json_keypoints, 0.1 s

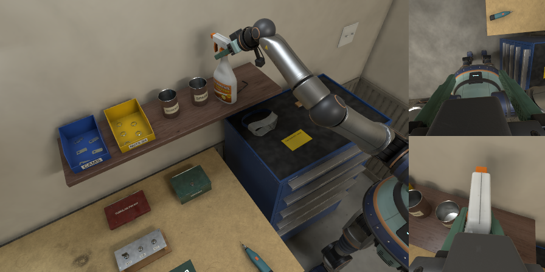R 333 -750 1433, 19 -75 -64, -97 -24 0, 33. L 284 -21 1457, 0 0 -100, 0 -100 0, 80. Camera 755 -1 1973, -25 -61 -75, -88 47 -8
{"right": {"points": [310.6, -660.4, 1509.4, 358.5, -743.6, 1432.9, 307.5, -756.3, 1432.8]}, "left": {"points": [283.9, -20.7, 1576.9, 284.0, -70.8, 1456.9, 284.0, 29.2, 1456.8]}}

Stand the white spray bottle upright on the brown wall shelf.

{"right": {"points": [309.9, -659.1, 1511.4, 353.5, -743.4, 1434.9, 311.1, -754.0, 1434.8]}, "left": {"points": [283.7, -19.7, 1577.0, 283.8, -69.9, 1457.1, 283.8, 30.1, 1457.0]}}
